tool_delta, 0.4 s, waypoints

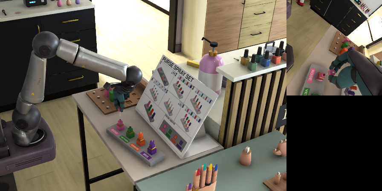R -99 889 1381, 1 100 -3, -43 3 90, 11, tips 14 34 124, 23 60 126, 7 59 126, -10 43 56, -22 41 51. Base. Camera 1033, 0 51 86, 100 -1 0

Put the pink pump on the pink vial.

R501503532500500500489t501518494i498491497m499490496r500500500l500500500 B500500500
